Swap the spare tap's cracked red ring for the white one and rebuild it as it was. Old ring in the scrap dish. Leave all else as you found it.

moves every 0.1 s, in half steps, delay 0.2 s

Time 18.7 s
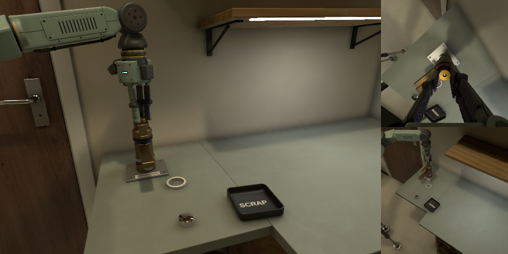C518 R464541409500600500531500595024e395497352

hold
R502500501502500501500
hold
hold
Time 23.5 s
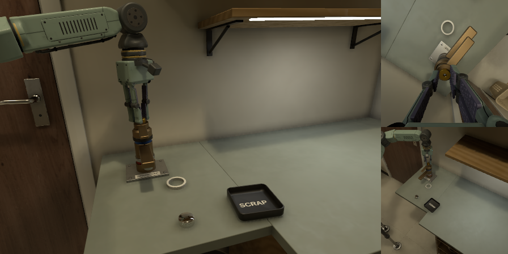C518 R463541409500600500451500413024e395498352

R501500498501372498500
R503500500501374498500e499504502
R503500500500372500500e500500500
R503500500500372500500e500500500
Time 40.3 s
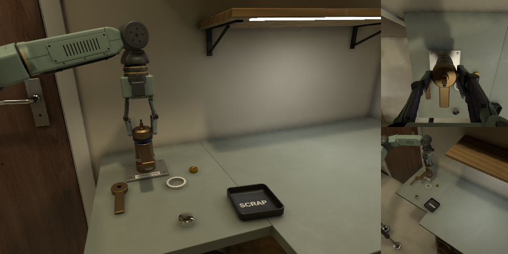C518 R463551409500600500596500528054e393509356

R500482500
R500460500500502500500
R505430504501512498500
R510418510500526500500
R522430523500540500500
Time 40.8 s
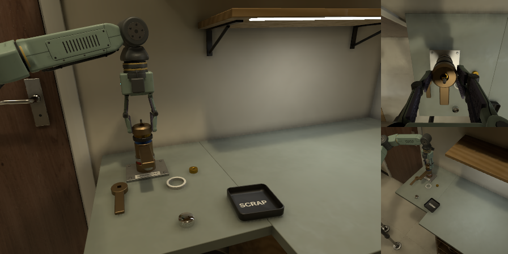C518 R463548409500600499596500527054e394507356

R534458538502552501500
R545504552502566501500
R554546560500576500500
R554582560500584500500e554540539
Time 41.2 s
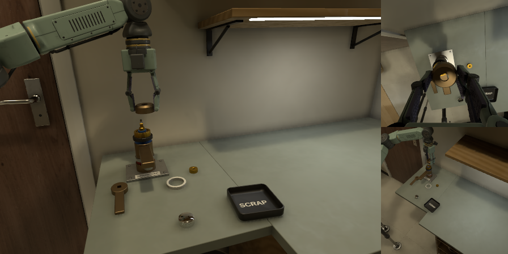C518 R467534413500600500600500502054e402502358

R547600553503590500500e542540531
R537612543503594500500
R529616534501590498500
R521620525501586498500
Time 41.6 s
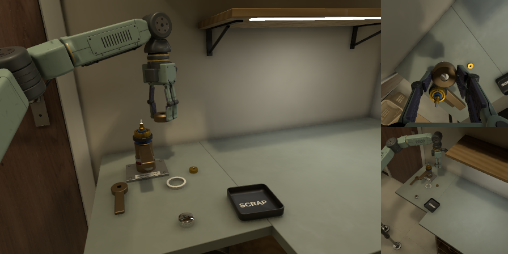C518 R478547425500600499584500446054e414509366

R515614517501578498500
R508588506500552500500
R504560501500526500500
R500532500
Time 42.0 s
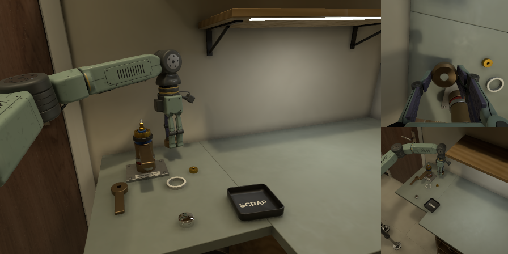C518 R483571430500600500539500408054e416522370

R497514500501502498510
R498504499500500500505
hold
hold
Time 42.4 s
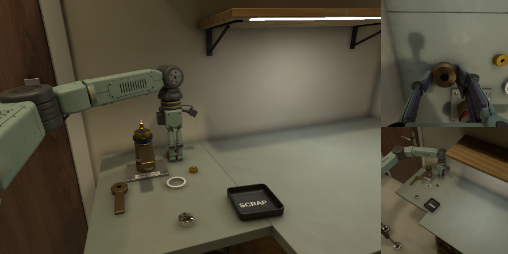C518 R483580431500600500528500404054e416526370

hold
hold
R500476500500502500508
R500448500500508500500
R498416499500536500500
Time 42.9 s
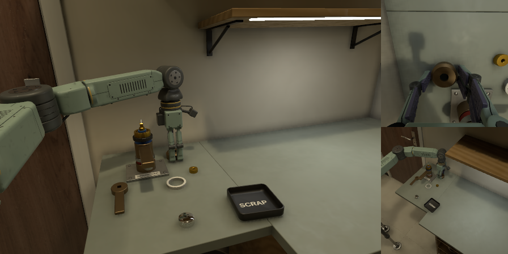C518 R483580430500600500528500404059e416526370

R497396497500568500491
R494386492500596500500
R487384487500610500500e504440488
R481386479500618500500e495432481
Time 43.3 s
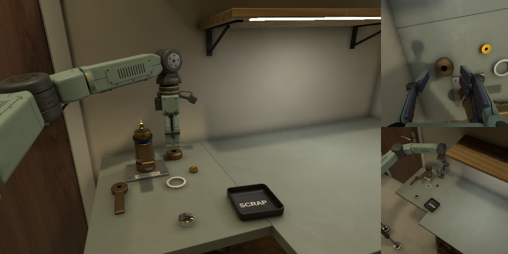C518 R483565430500600500504500400067e417519370

R473394470499616502500
R458410453499618502500
R447434441499616502500
R439480435500612500500e421486461
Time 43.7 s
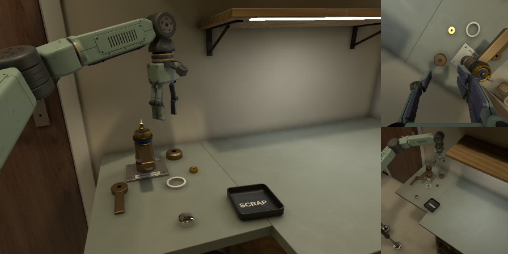C518 R479542426500600500432500427057e416507366

R442526435499606502500e413508461
R453560447497594500500e424518467
R471572466497578500500e444524477
R485572483497550500500e468522489
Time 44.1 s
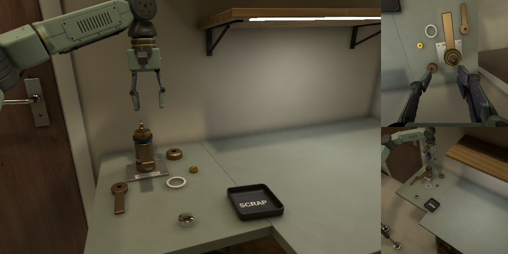C518 R468536414500600501400500497057e402504359

R494564492497524500494e481526498
R498540499498508499500e490524502
R500518500500502500460
R500504500500500500460
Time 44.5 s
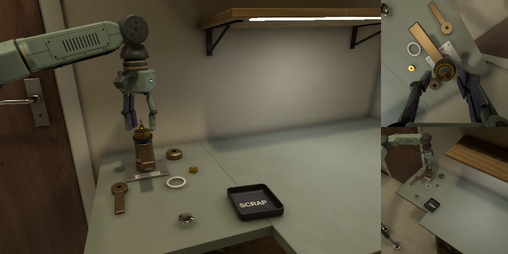C518 R464549409500600500406500535056e393509356

R500502500500498500460
R500502500500500500490
R500502500500500500490
R500502500500500500490
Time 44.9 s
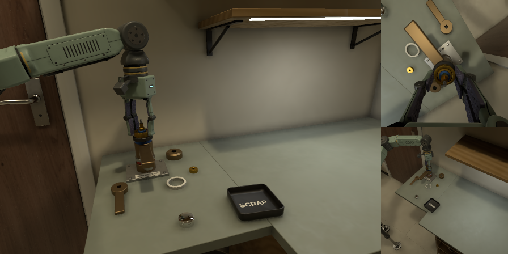C518 R464551409500600500407500536045e393511356

hold
hold
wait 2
R500502500500450500500
R500502500500400500500
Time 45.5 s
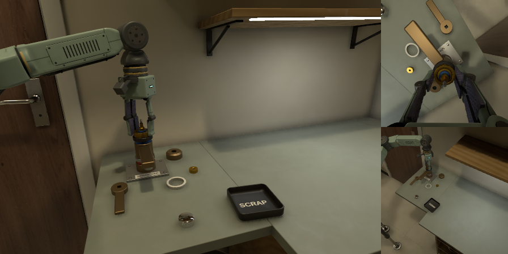C518 R464551409500600500407500536045e393511356

R500502500500372500500
R500502500500372500500
R500502500500372500500
R500502500500370500500
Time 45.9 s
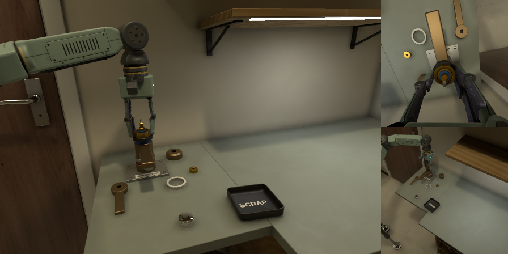C518 R464551409500600500402500482045e393507355

R500502500500372500500e502480491
R501502498500374500500e501490496
R501502498500374500500e498500499
R501502498500372500500e500500500
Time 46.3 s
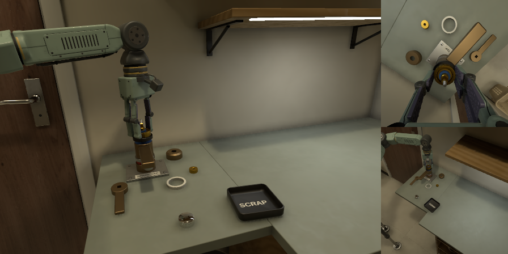C518 R463551409500600500453500412045e393501353

R501502498500374500500e500496497
R501502498501374498500e499504502
R502502501502372501500
R502502501502372501500e499504502
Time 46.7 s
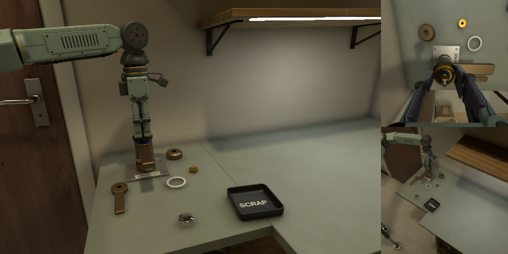C518 R463551409500600500540500408045e394501353

R502502501502374501500e500500500
R502502501503374500500e497504500
R502502501503370500500e498500499
R502502501502370501500e501496498
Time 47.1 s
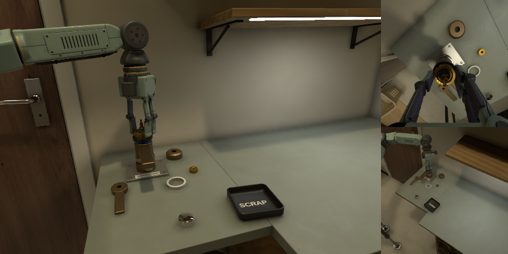C518 R463551409500600499596500473045e394501353

R502502501500372500500e502500501
R502502501500374500500e502502501
R502502501500370500500e500506503
R500502503500382500500
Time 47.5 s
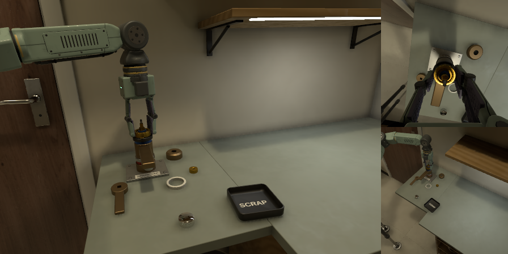C518 R463551409500600500581500559045e393500352

R499502502500424500500
R499502502502470501500
hold
hold
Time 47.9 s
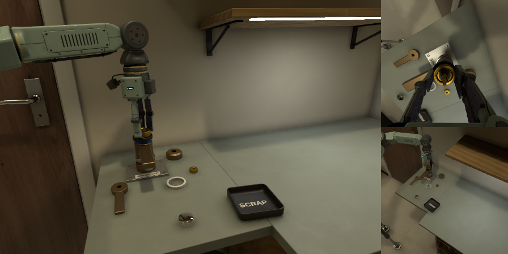C518 R464551409500600500516500599045e394499352

R499502502500500500510
R499502502500500500505
hold
hold
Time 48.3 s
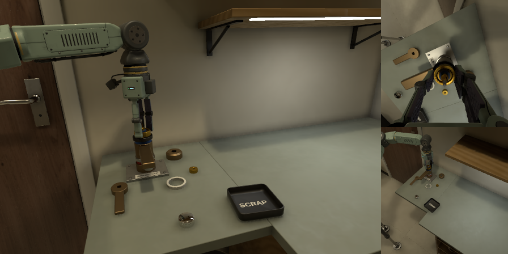C518 R464551409500600500514500599046e394499352

R501500498500508500500
R500500500500542500500e497518507
R500500500500580500500
R500500500500606500500
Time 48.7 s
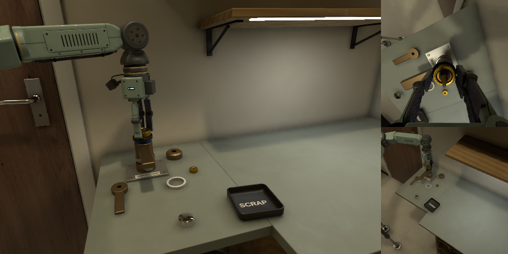C518 R463551409500600500515500599050e394499352

R500500500500622500500
R500500500500628500500
R502500501500626500500
R501500498500630500500
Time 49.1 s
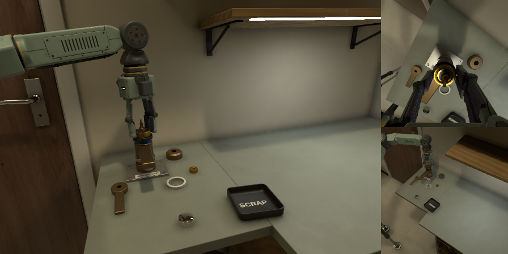C518 R463551409500600500575500567050e393505354

R500500500500628500500e502508504
R500500500500628500500
R500500500500628500500
R500500500500626500500e501494498
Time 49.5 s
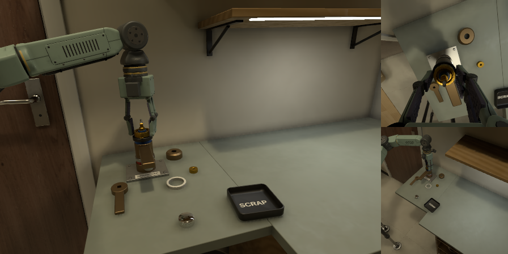C518 R463551409500600500599500484050e393510356

R500502500500630500500
R500498500502630501500e500500500
R500500500500630500500e500496500
R499500502500626500500
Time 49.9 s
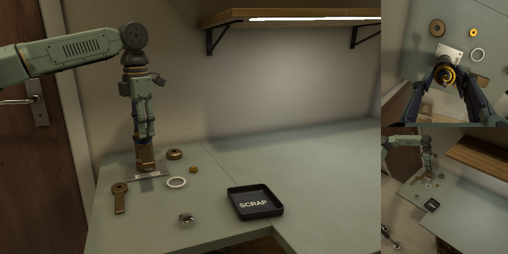C518 R463551409500600500550500413050e393510356

R500500500500626500500e502500501
R500502500500628500500e501494498
R500500500499628502500
R500498500500628500500e502502501
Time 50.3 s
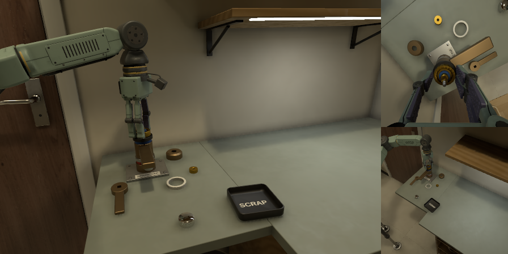C518 R463551409500600500462500407050e393510356

R502500501500626500500e501496498
R500502500500618500500
R500500500500604500500
R500500500500576500500
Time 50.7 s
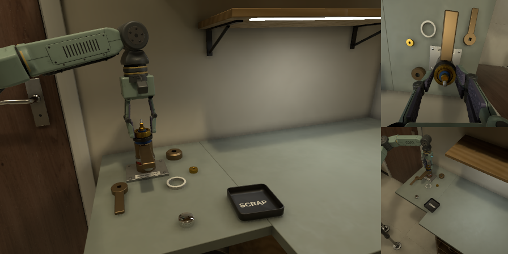C518 R464551409500600500404500472050e393510356

R500500500500546500491
R501500498500520500500
R500500500500506500500
hold
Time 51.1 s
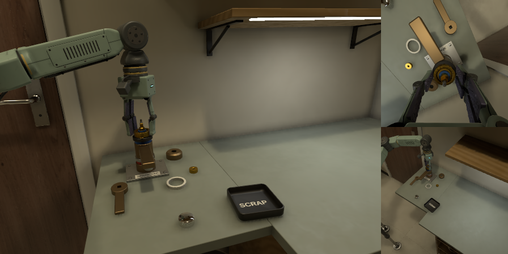C518 R464551409500600500404500527050e393512357

hold
R500500500500500500494
R500500500500492500500
R500500500500450500500
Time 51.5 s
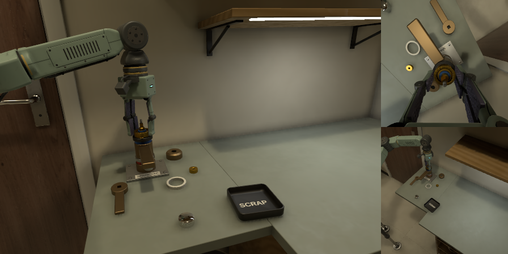C518 R464551409500600500405500530045e393513357

R500500500500404500500
R500500500500378500500
R500500500500374500500
R500500500500374500500
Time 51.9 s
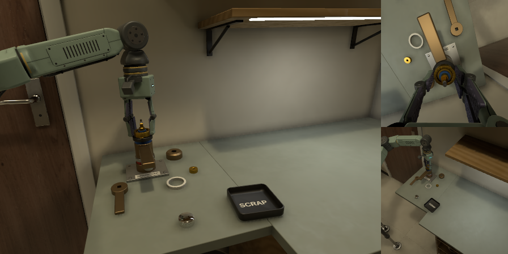C518 R464551409500600500400500498045e393511356

R500500500500372500500
R500500500500372500500e504460485
R501500498500374500500e504468488
R501500498500374500500e501490496
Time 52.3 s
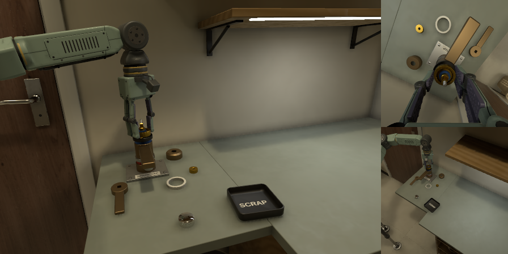C518 R463551409500600500440500420045e393505354

R501500498500372500500
R501500498500370500500e499504502
R501500498500372500500e499502502
R501500498500374500500e496512505
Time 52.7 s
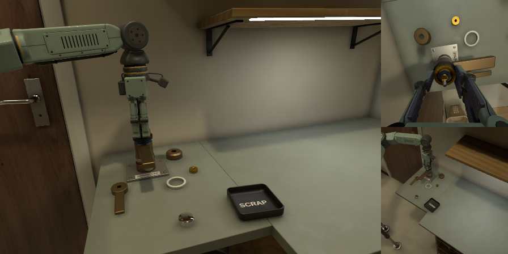C518 R463551409500600500524500403045e394500352

R503500500502374501500
R502500501502370501500e500502500
R502500501502370501500e500502500
R502500501502374501500e500502500
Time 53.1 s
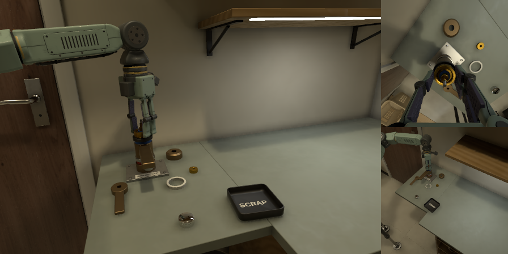C518 R463551409500600499591500458045e394501353

R502500501502374501500e500500500
R502500501502374501500e501494498
R502500501500372500500e500502500
R502500501500374500500e501496498
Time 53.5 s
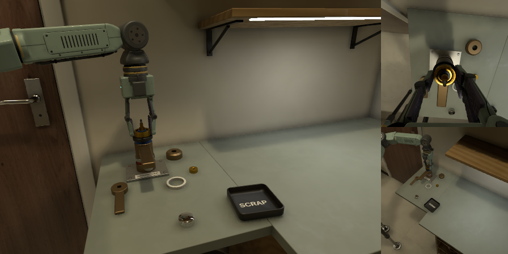C518 R463551409500600500589500546045e394501353

R502500501500382500500e499508502
R500500500502424501500e496514505
R500500500502466501500
hold
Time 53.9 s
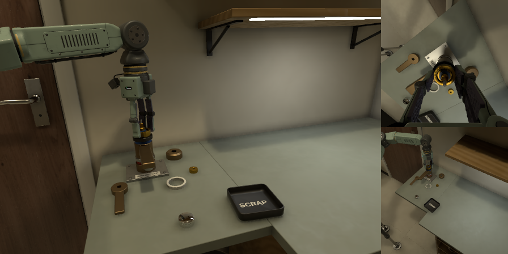C518 R464551409500600500522500597045e394500352

hold
R499500502501500498510
R499500502501500498504
R500500500
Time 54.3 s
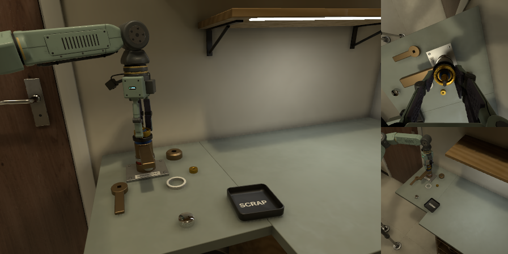C518 R464551409500600500508500600045e393502353

hold
R500500500500508500500
R500500500500546500500
R500500500500588500500
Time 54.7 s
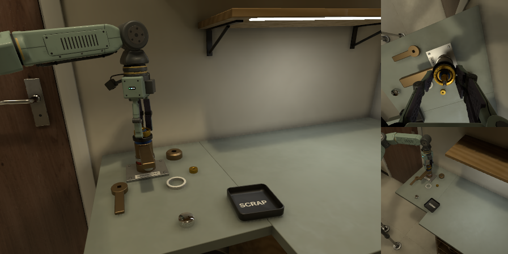C518 R464551409500600500507500600049e393502353

R500500500499614502500
R500500500499622502500
R502500501500628500500
R500500500500628500500
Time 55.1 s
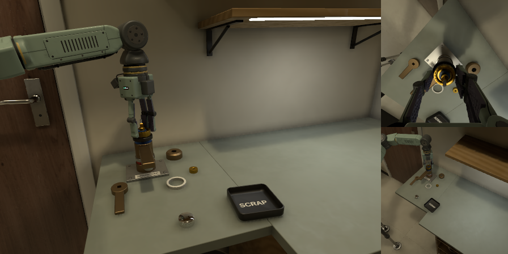C518 R463551409500600500555500583049e393506354

R500500500500628500500e499506502
R500500500500628500500
R500500500500626500500e498500499
R500502500500626500500e500494497
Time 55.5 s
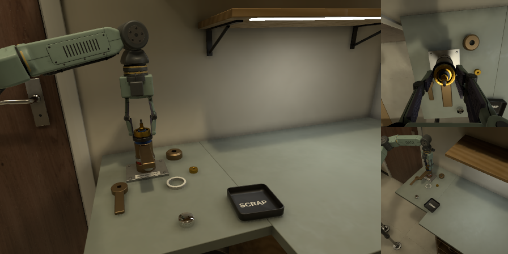C518 R464551409500600500600500508049e393510356

R499500502500626500500
R500498500500628500500e500498500
R500500500500630500500e500498500
R500500500500626500500
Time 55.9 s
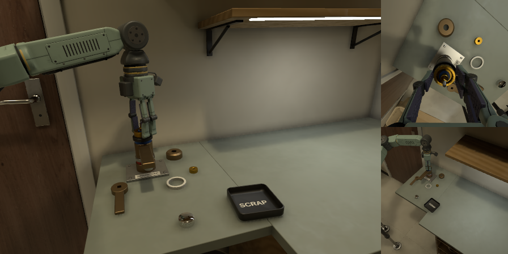C518 R463551409500600500569500428049e393510356

R500500500500628500500e501496498
R500500500500626500500
R498500499500628500500e500506503
R500500500500628500500e500498500
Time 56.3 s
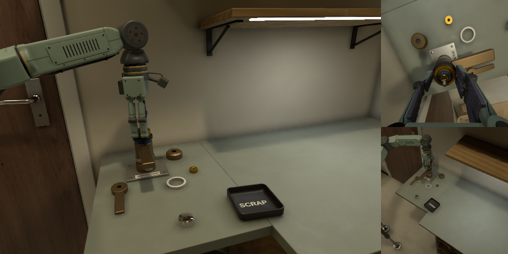C518 R464551409500600500486500401049e393510356

R500502500500628500500e501492498
R500500500500626500500
R500500500500624500500e502500501
R502500501500612500500e501492498
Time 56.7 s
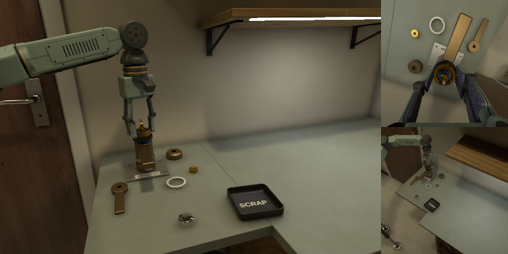C518 R463551409500600500414500448049e393510356

R500500500500584503500
R500500500500550500491
R500500500500520500500
hold
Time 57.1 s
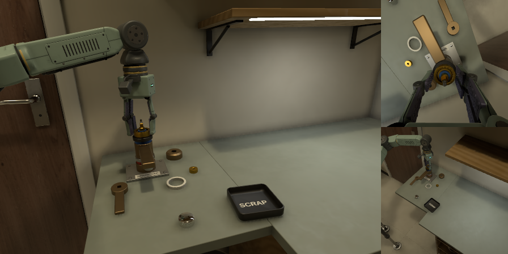C518 R464551409500600500403500523049e393510356

R500500500500502500500
hold
R500500500500500500494
R500500500500492500500
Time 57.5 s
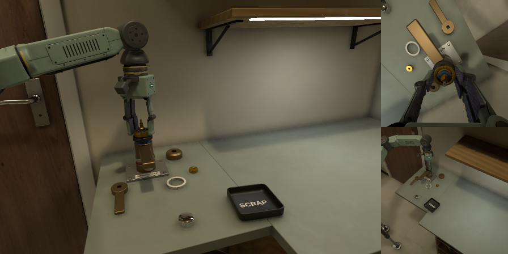C518 R463551409500600500405500532045e393510356

R500500500500450500500
R500500500500404500500
R500500500500378500500
R500500500500374500500
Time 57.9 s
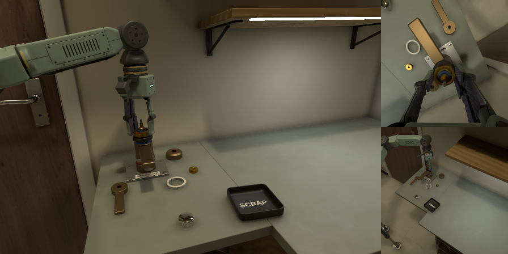C518 R463551409500600500402500520045e393510356

R500500500500374500500
R500500500500374500500
R500500500500374500500e503482493
R500500500500370500500e501490496
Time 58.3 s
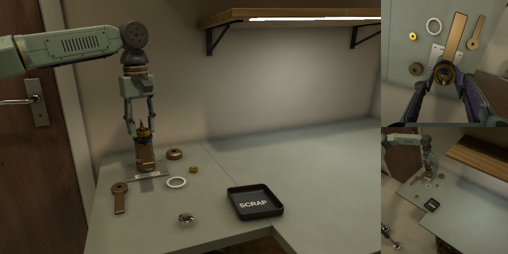C518 R463551409500600500422500437045e393504354

R500500500500370500500e501496498
R500500500502372501500e500500500
R500500500502372501500
R502500501500370500500e499504502
